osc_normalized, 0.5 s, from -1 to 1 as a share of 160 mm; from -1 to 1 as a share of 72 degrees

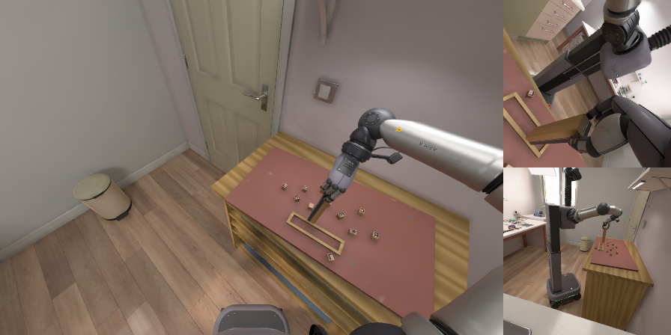R 396 -211 1080, 10 14 -98, -83 56 0, 16, tips 14 18 105, 14 57 106, 6 37 53, -8 36 47. Base. Head 0 48. Camera 129 -2 1483, 67 0 -74, 0 -100 0

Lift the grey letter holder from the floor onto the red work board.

[0.006, 0.161, -0.166, 0.016, -0.013, -0.015, 0.96, 0.000, 0.000, 0.000, 0.000, 0.000, 0.000, 0.000, 0.000, 0.000, 0.000, 0.000, 0.000, 0.000, 0.000, 0.000, 0.000, 0.000]
